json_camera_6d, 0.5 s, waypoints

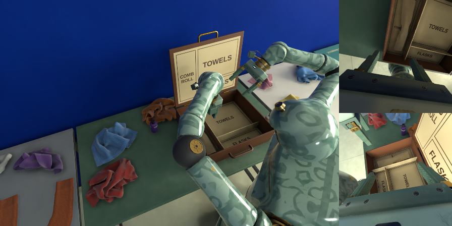R 327 -129 922, -65 63 42, -29 -72 64, 110. L 160 24 862, 4 65 76, 92 -31 22, 80. Base. Camera 924, -5 -66 -75
{"right": {"position": [0.327, -0.129, 0.922], "rotation": [-0.704, -0.294, -0.646, -0.287, -0.715, 0.638], "gripper": 0.110}, "left": {"position": [0.160, 0.024, 0.862], "rotation": [-0.379, -0.694, 0.612, 0.924, -0.315, 0.216], "gripper": 0.080}, "base": [0.000, 0.000, 0.000]}

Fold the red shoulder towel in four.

{"right": {"position": [0.327, -0.130, 0.921], "rotation": [-0.703, -0.299, -0.645, -0.285, -0.712, 0.641], "gripper": 0.110}, "left": {"position": [0.160, 0.024, 0.862], "rotation": [-0.381, -0.690, 0.615, 0.924, -0.315, 0.218], "gripper": 0.080}, "base": [0.009, 0.038, -0.050]}
